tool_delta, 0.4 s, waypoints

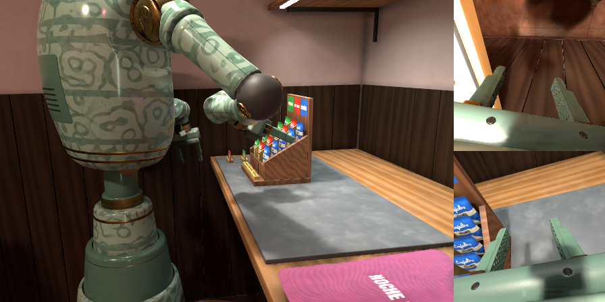R 165 192 1017, 89 44 14, 15 1 -99, 57. L -149 347 1390, 19 97 15, -98 17 12, 66. Base. Camera 1179, 0 22 98, 100 2 0

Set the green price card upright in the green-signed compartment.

R501504501500500500500 L462379482530492576500 B500500500
